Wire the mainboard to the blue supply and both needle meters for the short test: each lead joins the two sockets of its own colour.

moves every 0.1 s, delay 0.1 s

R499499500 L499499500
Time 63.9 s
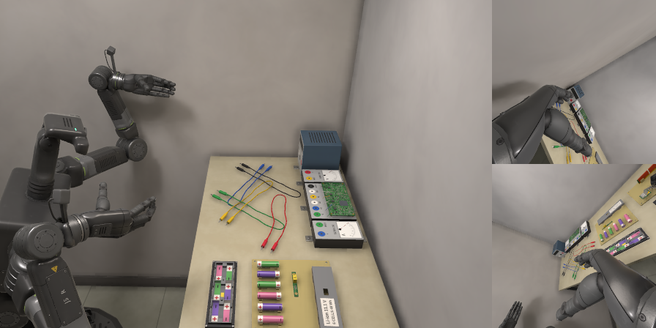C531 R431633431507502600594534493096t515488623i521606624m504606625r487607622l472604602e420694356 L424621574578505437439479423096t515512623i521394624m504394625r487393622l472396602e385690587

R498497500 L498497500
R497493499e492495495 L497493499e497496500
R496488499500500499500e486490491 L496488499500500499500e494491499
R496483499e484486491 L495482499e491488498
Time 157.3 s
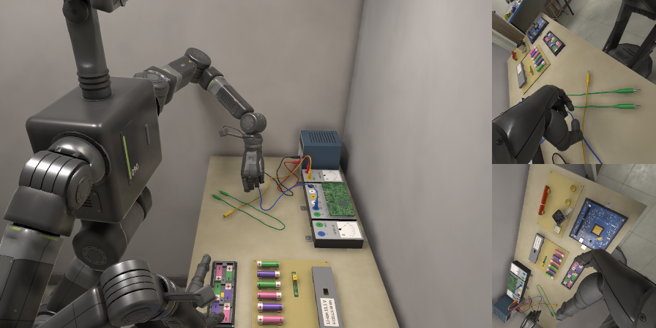C531 R484645372534529590517592464096t515488623i521606624m504606625r487607622l472604602e397651332 L503692524508597521511478597009t517470606i518436608m507456574r490460566l479461560e455604582

L474511514491520522500
L476514513494521523500
L479516512496521522500e531516486
L484516509499520519500e534515483
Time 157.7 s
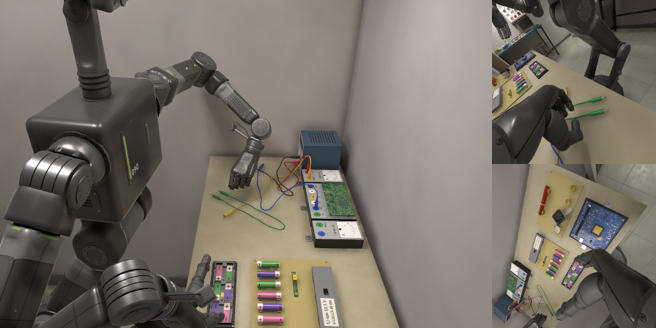C531 R484645372534529589517592464096t515488623i521606624m504606625r487607622l472604602e397651332 L490697530479597508543502590009t517470606i518436608m507456574r490460566l479461560e461608580

L489514507501517516500e530515483
L493510503502511510500
L496507502502505505500
hold
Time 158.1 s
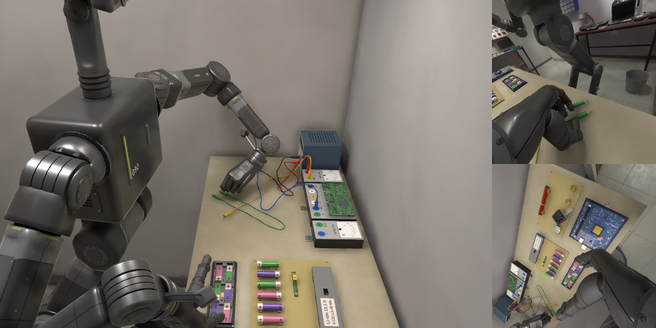C531 R484645372534529589517592464096t515488623i521606624m504606625r487607622l472604602e397651332 L484702534461591514561514578009t517470606i518436608m507456574r490460566l479461560e472614574

L500501500
L501500499500501500500
hold
hold
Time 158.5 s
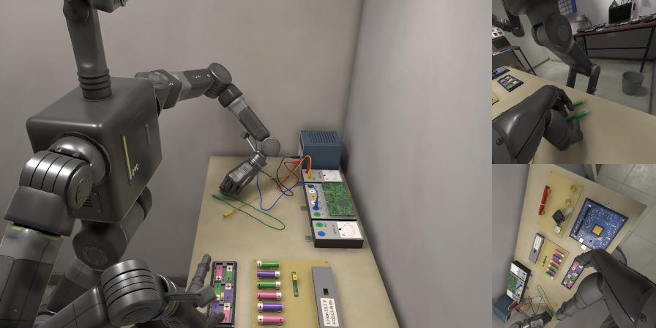C531 R484645372534529589517592464096t515488623i521606624m504606625r487607622l472604602e397651332 L484703534460590516562514577009t517470606i518436608m507456574r490460566l479461560e473615573

L500500500500499500500
L498501499499498500500
L497502499499497501500
L497503498499497501500
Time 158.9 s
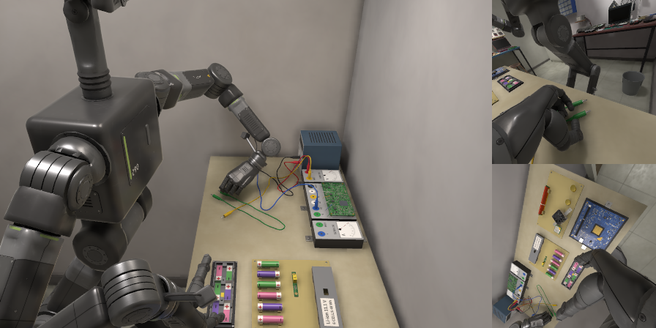C531 R484645372534529590517592464096t515488623i521606624m504606625r487607622l472604602e397651332 L483704534460590515562515577009t517470606i518436608m507456574r490460566l479461560e473615573

L497503498498497501500
L497503498
L497504499499498500500
L498505499
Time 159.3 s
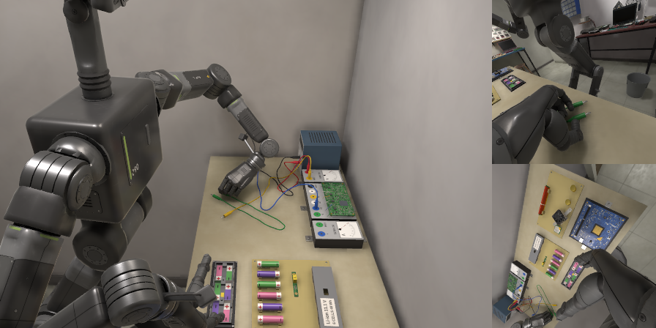C531 R484645372534529590517592464096t515488623i521606624m504606625r487607622l472604602e397651332 L482705533458590512559517579009t517470606i518436608m507456574r490460566l479461560e472616573

L499505500
L500505500
L500506500
L499506500
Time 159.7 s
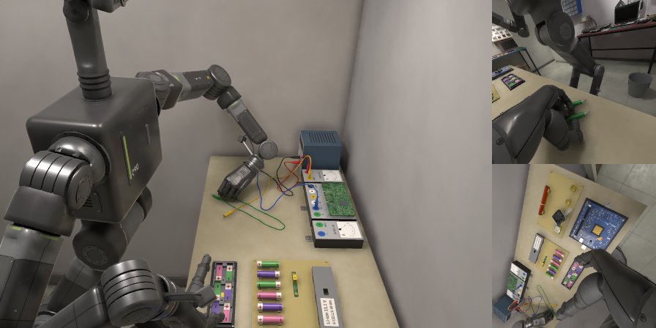C531 R484645372534529590517592464096t515488623i521606624m504606625r487607622l472604602e397651332 L481707533458590511558517580009t517470606i518436608m507456574r490460566l479461560e472617573

L500505500
L500499500
hold
hold
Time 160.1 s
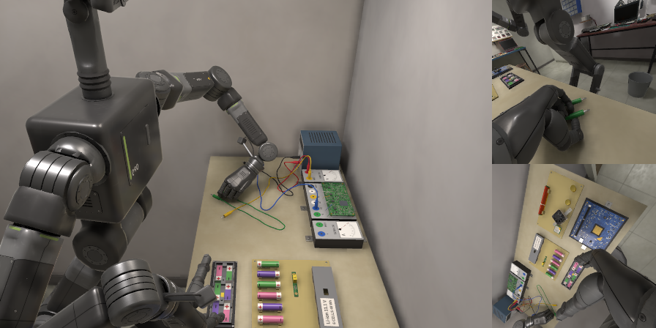C531 R484645372534529590517592464096t515488623i521606624m504606625r487607622l472604602e397651332 L481708533458590511558517580009t518470606i518436608m507456574r490460566l479461560e472617573

hold
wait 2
Lt500499500i500502500
L501500500t500495500i500505500
hold
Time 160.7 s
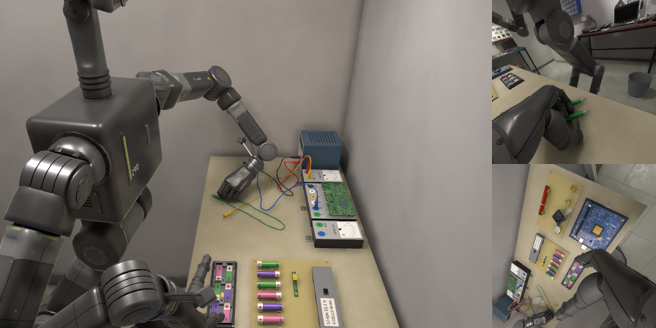C531 R484645372534529590517592464096t515488623i521606624m504606625r487607622l472604602e397651332 L481708533458590511558517580008t517470606i518437608m507456574r490460566l479461560e472617573

Li501505500
Lt500498500i501505500
Li501505500
Lt500498500i500505500
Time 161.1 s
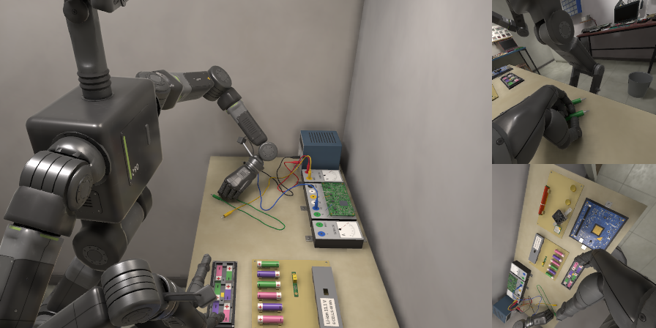C531 R484645372534529590517592464096t515488623i521606624m504606625r487607622l472604602e397651332 L481708533458590511558517580001t517465606i519443608m507456574r490460566l479461560e472617573

L500500500t500501500i500502499
Lt501497497i501504496m500500498r500500498l500500498
Lt501493495i502507494m500500497r500500497
Lt501491495i502508495m500500497l501500497
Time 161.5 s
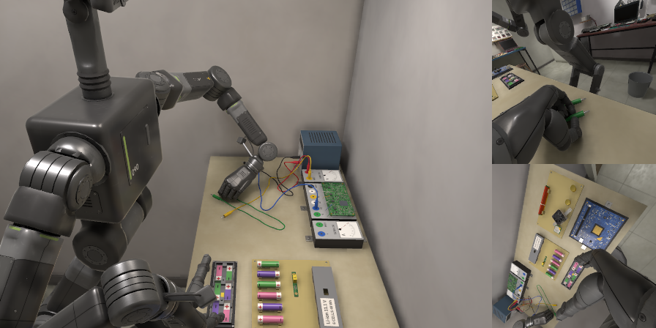C531 R484645372534529590517592464096t515488623i521606624m504606625r487607622l472604602e397651332 L481708533458590511558517580000t518466606i519445608m507456573r490460565l479461559e472617573

Li501509496m500500497r500500497
Lt500493497i500507497m500500497r500500497l501499497
Lt500496498i500504498m500500497r500500497
Lm500500497r500500497l500500498
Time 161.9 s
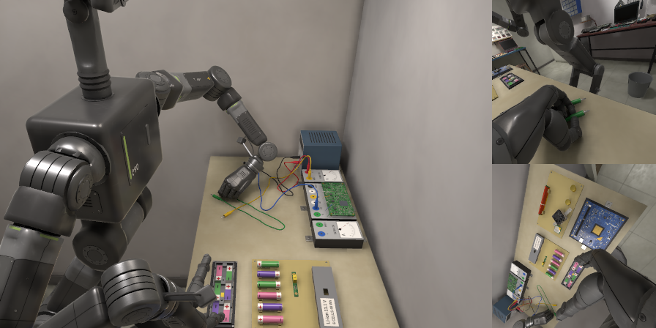C531 R484645372534529590517592464096t515488623i521606624m504606625r487607622l472604602e397651332 L481708533458590511558517580000t518465606i519445608m507456569r490460562l479461556e472617573

Lm500500497r500500497l500500498
Lm500500497l500500498
Lm500500497r500499498l500499498
L501498500
L501494500
L503488498500499499500m500499500r499499499l500499500
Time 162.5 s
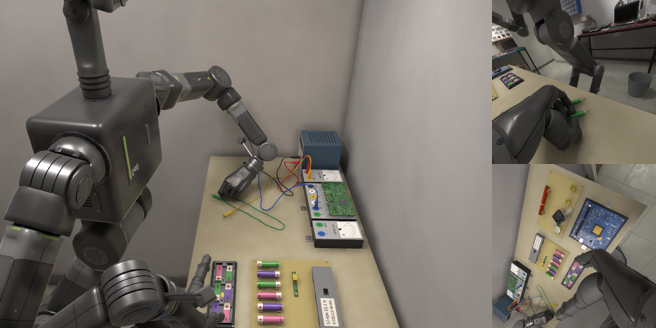C531 R484645372534529590517592464096t515488623i521606624m504606625r487607622l472604602e397651332 L481708533458590511558517580000t518465606i519444608m507456564r490459558l479459552e472617573

L507479494499496497500
L514471488498493493500
L523466482497488486500
L530467475498484481500
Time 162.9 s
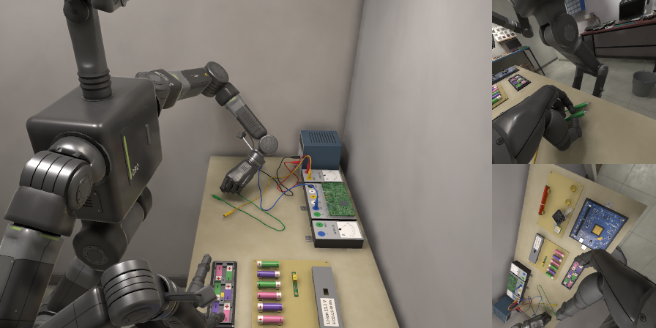C531 R484645372534529590517592464096t515488623i521606624m504606625r487607622l472604602e397651332 L483703532460591509555516582001t518465606i519444608m507455564r490458557l478458552e469613576

L535471470499481478500t500495498i501506497r500499499
L537478466500481477500t500494497i501507496m500500499l500500499
L540485465502482476500t500493497r500499499
L542491464503482476500t500492496i502508495
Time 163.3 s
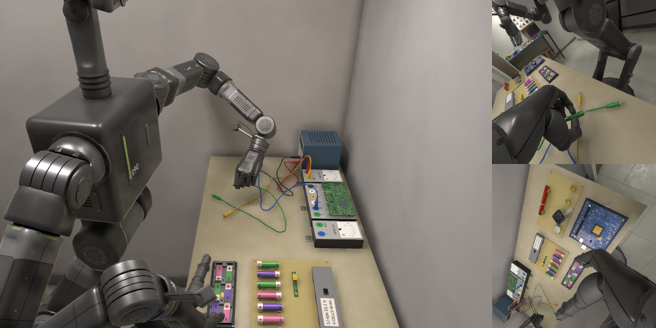C531 R484645372534529590517592464096t515488623i521606624m504606625r487607622l472604602e397651332 L496691521484599501539505592001t518465606i519445608m507455564r490458557l478458552e462607580

L543494465504482475500t500491496i502509495
L544496467503483475500t500491495i502509494
L542496471503484476500e517503492
L541497475502485477500e519503491
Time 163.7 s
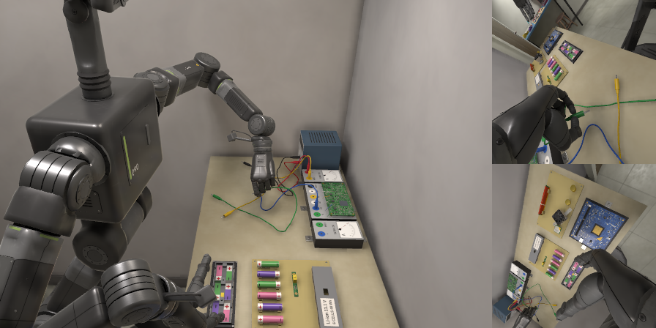C531 R484645372534529590517592464096t515488623i521606624m504606625r487607622l472604602e397651332 L515687507520598506512491599001t518465606i519445608m507455563r490457556l478458551e464608579

L541497478502485478500e519509490
L540498481501486478500e516519489
L541498484501485477500e513527488
L541499487502484477500
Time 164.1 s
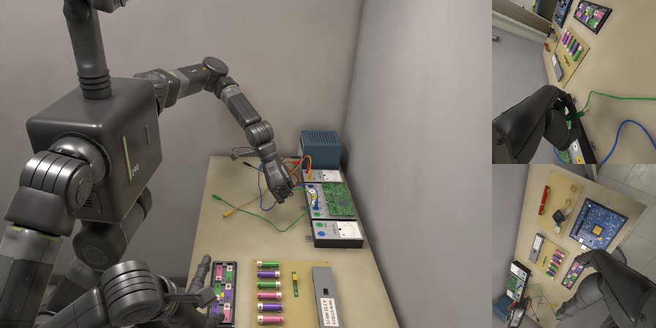C531 R484645372534529590517592464096t515488623i521606624m504606625r487607622l472604602e398651332 L532686498546588515489489599001t518465606i519445608m507455563r490457556l478458551e471611575

L542500490502483476500
L543502492503482475500
L539504495505482475500
L533506497506482476500
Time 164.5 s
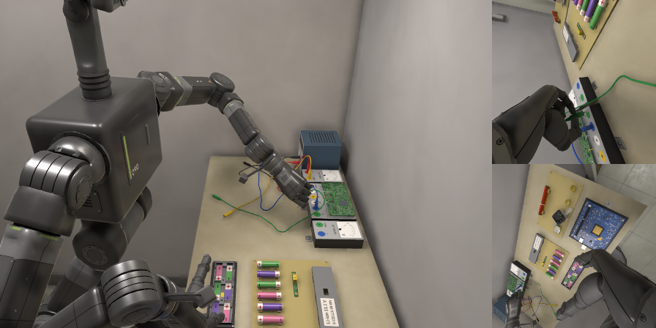C531 R484645372534529590517592464096t515488623i521606624m504606625r487607622l472604602e397651332 L549685494566570529465494593001t517465606i519445608m507455563r490457556l478458551e476624568

L524508500507483479500
L516509503508486483500
L509508504506490489500
L503506503504495494500t501492496i501508495
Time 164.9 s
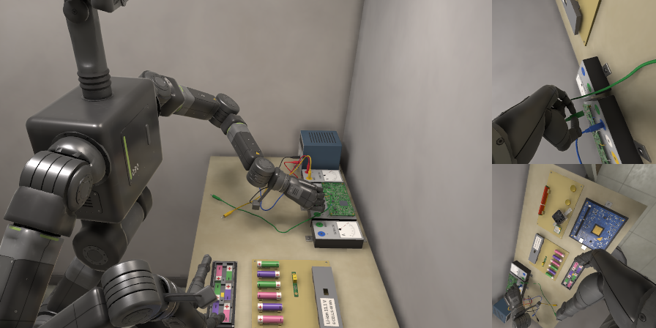C531 R484645371534529590517592464096t515488623i521606624m504606625r487607622l472604602e397651332 L560686494573547549445500583001t517465606i519445608m507455563r490457556l478458551e479638558

Lt501495497i501506497
L500501501501499499500t501495498i501505498
hold
Lt500495498
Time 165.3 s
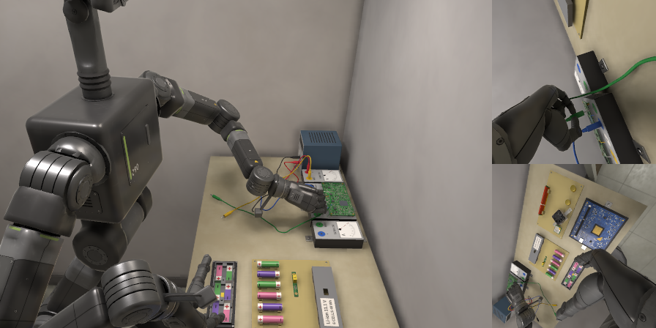C531 R484645371534529590517592464096t515488623i521606624m504606625r487607622l472604602e397651332 L560687494574541554441500581001t518466606i519445608m507455563r490457556l478458551e480641556

Lm500500501
hold
hold
hold
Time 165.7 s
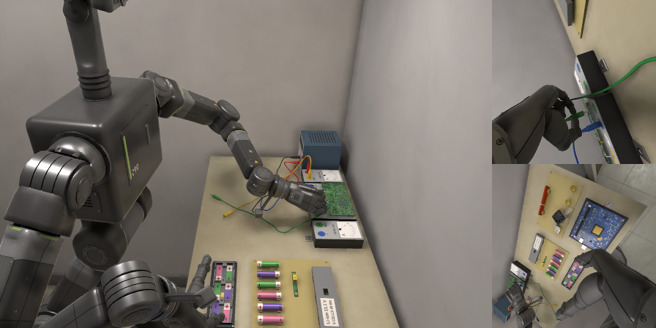C531 R484645371534529590517592464096t515488623i521606624m504606625r487607622l472604602e397651332 L561687495573541554440500580001t518466606i519445609m507455564r490457556l478458551e480641555

hold
L498503499502500499500e502500499
L496505498503500498500
L496506498502500498500
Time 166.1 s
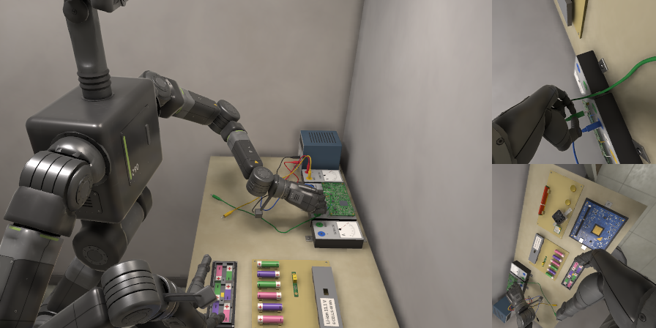C531 R484645371534529590517592464096t515488623i521606624m504606625r487607622l472604602e397651332 L561687495573541554440500580001t518466606i519445609m507455564r490457556l478458551e480641555

L499505499
L500505501
L500505501
L500504500
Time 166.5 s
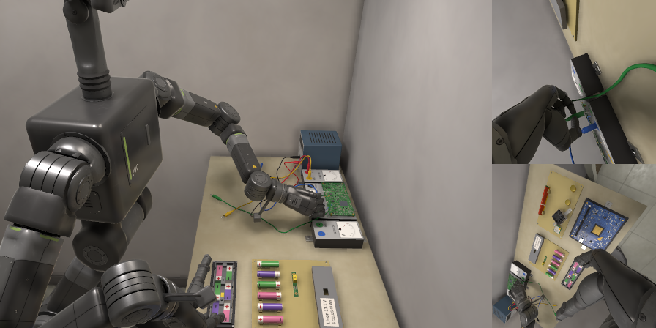C531 R484645371534529590517592464096t515488623i521606624m504606625r487607622l472604602e398651332 L559690494574538555440499580001t518466606i519445609m507455564r490457556l478458551e480643554

L500504500
hold
Lt501494497i500506496
Li501507496m500500499
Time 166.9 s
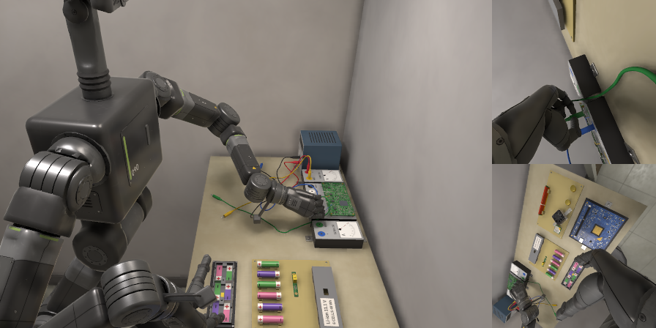C531 R484645371534529590517592464096t515488623i521606624m504606625r487607622l472604602e398651332 L559691494574538555440499580001t517465606i519445609m507455564r490457556l478458551e480643554

Lt502492496i502508495
Lt502491496i502509495
Li502510494
Lt502490495
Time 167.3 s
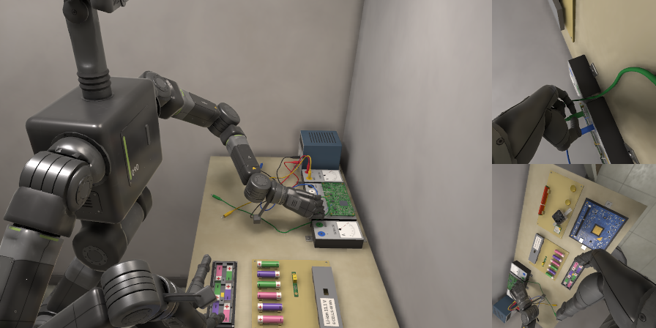C531 R484645371534529590517592464096t515488623i521606624m504606625r487607622l472604602e397651332 L559691494574538555440499580000t517465606i520445609m507455563r490457556l478458551e480644554

hold
Li495509495
Lt501493497i497504499
L501500501t502488494i499509495
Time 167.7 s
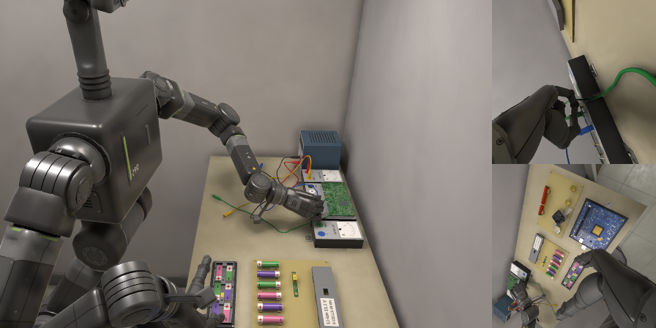C531 R484645371534529590517592464096t515488623i521606624m504606625r487607622l472604602e397651332 L559691494574538555440499580000t518460604i523451605m507455563r490457556l478458551e480644554

L501502501t503485491i502513491
Lt503484490i503514490
Lt503484490
hold
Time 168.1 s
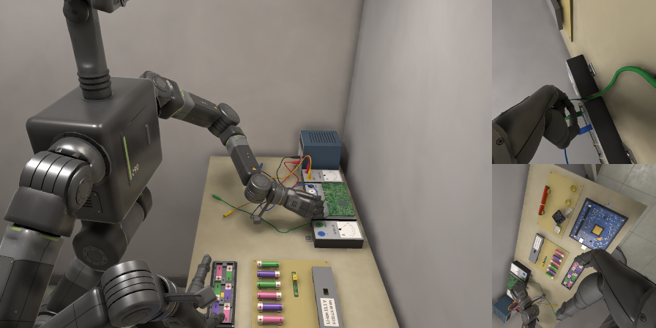C531 R484645371534529590517592464096t515488623i521606624m504606625r487607622l472604602e398651332 L559692494574538555440499580000t517460605i520450606m507455563r490457556l478458551e480644554

Lt503487493i503511493m500499498r500499498l500499499
Lt502492496i502506496m500499497l500499498
Lt502494497i502504497m500500498l500500499
Lt501500499i500497499m500500502r500502502l500501501
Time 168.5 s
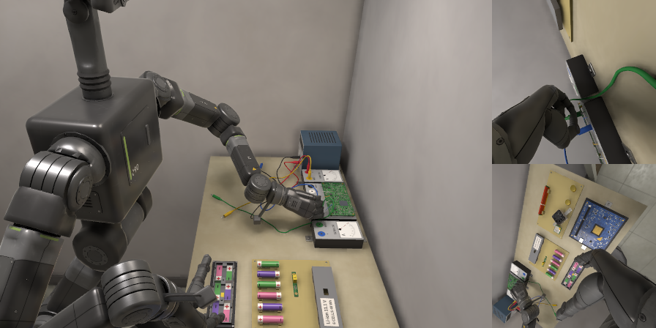C531 R484645371534529590517592464096t515488623i521606624m504606625r487607622l472604602e398651332 L559692494574538555440499580000t517460606i519450607m507454562r490457555l478458550e480644554

L500500500t501508501i499488501m500504508r500504506l502504505
Lt500512501i497485502m500502508r500502508l501503508
Lm499501510r500501506l501501505
Li499495500l500500503
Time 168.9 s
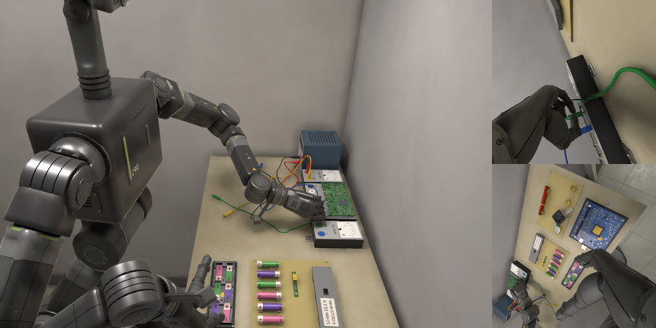C531 R484645371534529590517592464096t515488623i521606624m504606625r487607622l472604602e397651332 L559692494574538555440499580003t517466606i519440608m507457567r490460560l479461554e480644554

Lm500499505r500500502l501500502
L501499499r500500502
L502499498t500499500m500500501r500500502l500500502
Lr500500502
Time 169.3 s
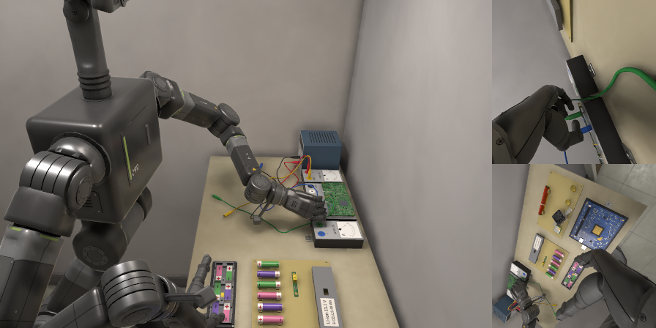C531 R484645371534529590517592464096t515488623i521606624m504606625r487607622l472604602e397651332 L559692494574538555440499580011t517472606i518435608m506456574r490460564l479461558e480644554

Li499501500l500500501
L503500501
L506500502i500501500
L508499504
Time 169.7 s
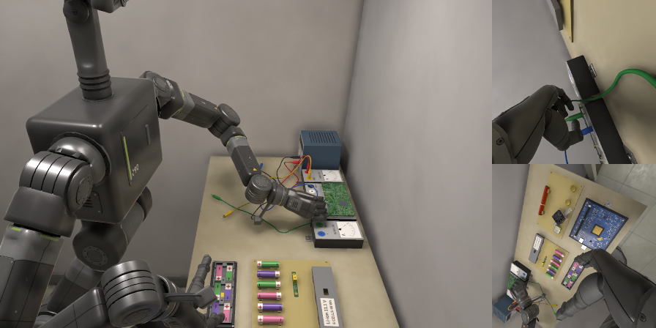C531 R484645371534529590517592464096t515488623i521606624m504606625r487607622l472604602e398651332 L560692494574538555440499580010t517471606i517435608m506457574r490460566l478461559e480644553

L507498504
hold
hold
L500500501
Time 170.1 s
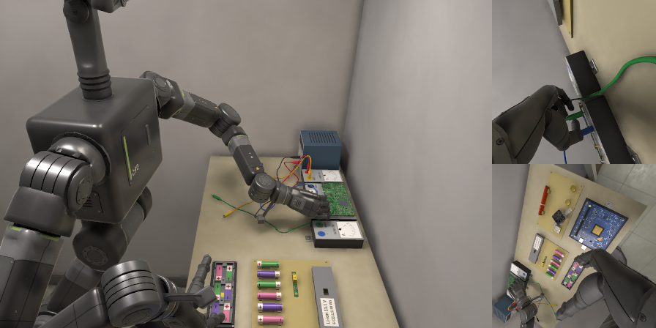C531 R484645371534529590517592464096t515488623i521606624m504606625r487607622l472604602e397651332 L563692495574538555440499580009t517470606i518436608m506457574r490460566l479461559e480643553

hold
Lt501499500i500502500
Lt500496500i500505500
hold
Lt500496500i501505500
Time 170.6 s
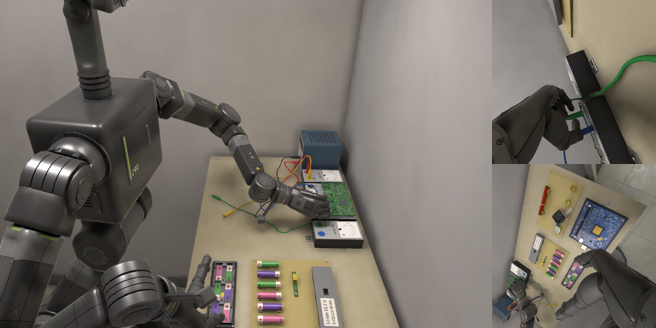C531 R484645371534529590517592464096t515488623i521606624m504606625r487607622l472604602e397651332 L563692495574538555440499580007t518469606i518438608m506457574r490460566l479461559e480643553

Li500505500
Lt500498500i500505500
L500500500t500502499i500501499
Lt501498498i501503497m500500499r500500499l500500499
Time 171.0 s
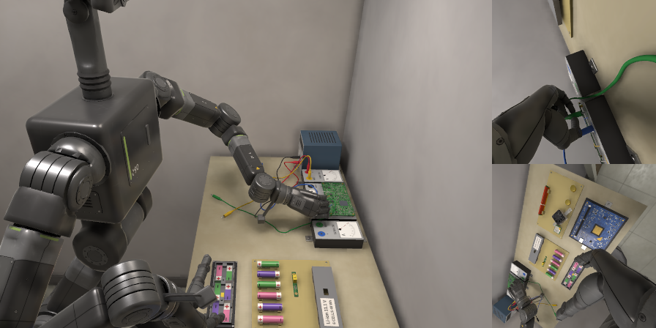C531 R484645371534529590517592464096t515488623i521606624m504606625r487607622l472604602e397651332 L563692495574538555440499580001t517466607i518442608m506457574r490460566l479461559e480643553

L499500501t501494496i501506495m500500497r500500497l501500497
L497500501t501492496i501508496
L496500500i501507497m500500497r500500497l501499497
L495500500t501492497i502508497m500500497r500500497l501499497
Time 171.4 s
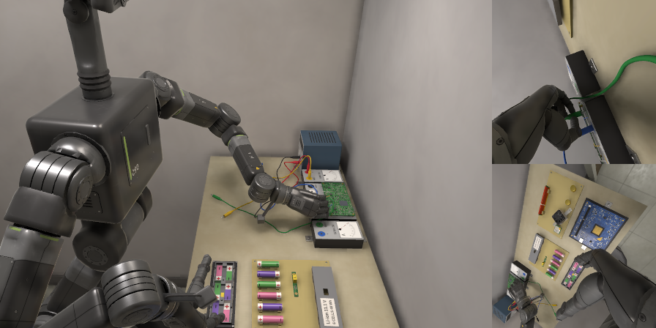C531 R484645371534529590517592464096t515488623i521606624m504606625r487607622l472604602e398651332 L562692495574538555440499580000t518465605i519444606m506457572r490460564l479461558e480643553

L495501500m500500497
L496502501i501508496m500500497r500500497l500500498
L497502501t501491496i500509496m500500497l500500498
Lm500500497r500499497l500500498
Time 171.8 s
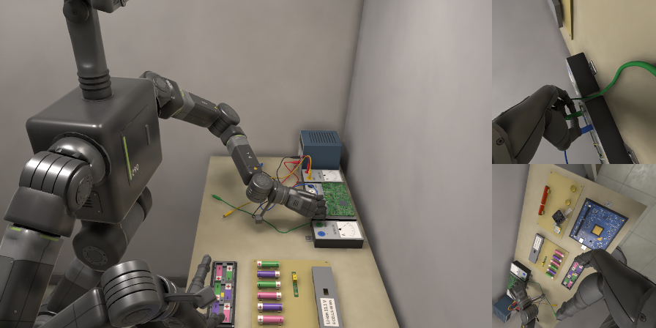C531 R484645371534529590517592464096t515488623i521606624m504606625r487607622l472604602e397651332 L561692495574538555440500580000t517464606i520444607m506457568r490460560l479460554e480644554

hold
Li502509495m500500497l500499499
hold
Lt501491495i502510494m500499498r500499499l500499499
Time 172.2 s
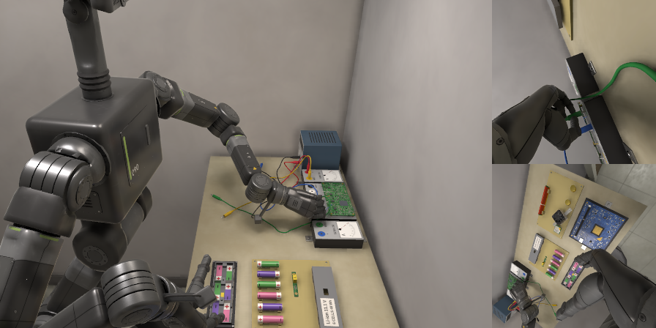C531 R484645371534529590517592464096t515488623i521606624m504606625r487607622l472604602e397651332 L560692495574538555440500580000t517464606i519445608m506457565r490459557l479460552e479644554

L500503500t502485491i503515490l500499499
L499505500t502484490i503516489r499499499
L499507501t503483490i504517489m500499500r499499499
L498508501
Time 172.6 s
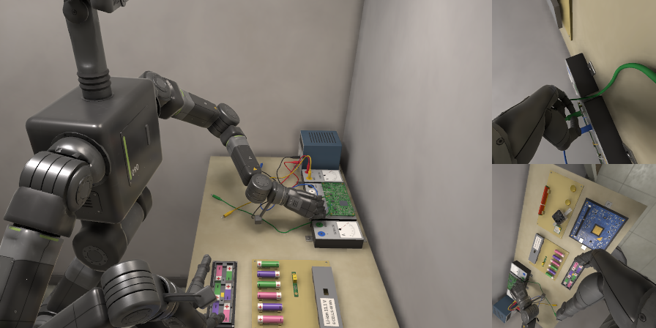C531 R484645371534529590517592464096t515488623i521606624m504606625r487607622l472604602e397651332 L560692495574538555440500580000t517464606i519445608m506456563r490458556l478459551e479644554

L498508501
L497510502r500499500
L497511502
L497512503
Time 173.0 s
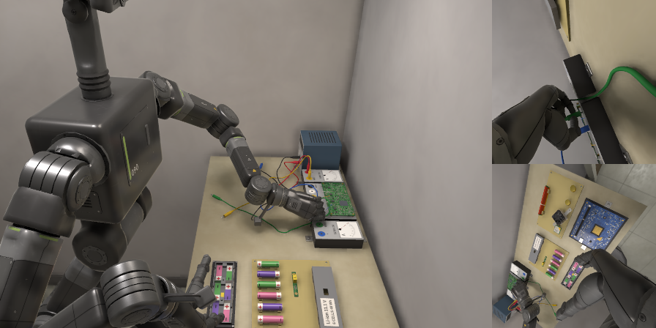C531 R484645371534529590517592464096t515488623i521606624m504606625r487607622l472604602e397651332 L560694495574537555440500580000t517464606i519444608m506455563r490457556l478458551e479645553

L497511503
L496512503
L501500501500500500500
L501499501500500501500
